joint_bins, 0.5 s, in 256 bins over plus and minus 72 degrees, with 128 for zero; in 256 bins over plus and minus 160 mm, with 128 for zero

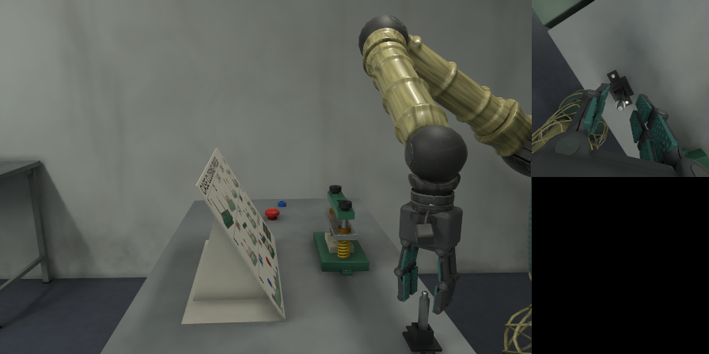R joints 125 5 63 103 123 63 44, 599 194 95, 0 0 -100, 61 -79 0, 46. Torso joints 456. Camera 946 785 439, -14 -96 -22, -99 15 -2

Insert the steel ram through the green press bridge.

127 127 127 129 126 126 129 68 128
